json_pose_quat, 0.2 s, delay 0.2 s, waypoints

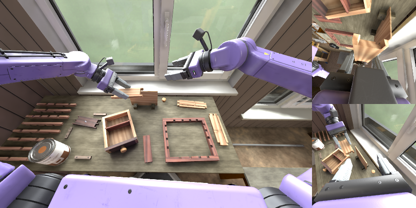R 507 -44 322, 39 75 -53, 92 -38 13, 75. L 479 171 210, 4 -70 -71, 100 5 0, 56. Base. Head 3 53. Camera 125 4 584, 61 3 -79, 6 -100 0
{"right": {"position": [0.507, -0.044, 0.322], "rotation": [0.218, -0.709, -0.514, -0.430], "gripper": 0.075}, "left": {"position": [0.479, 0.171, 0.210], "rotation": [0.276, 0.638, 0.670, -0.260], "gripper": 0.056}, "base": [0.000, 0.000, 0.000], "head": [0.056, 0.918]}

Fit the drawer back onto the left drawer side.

{"right": {"position": [0.489, 0.045, 0.270], "rotation": [0.262, -0.662, -0.629, -0.311]}, "left": {"position": [0.479, 0.169, 0.213], "rotation": [0.277, 0.638, 0.669, -0.261], "gripper": 0.046}, "head": [0.061, 0.918]}
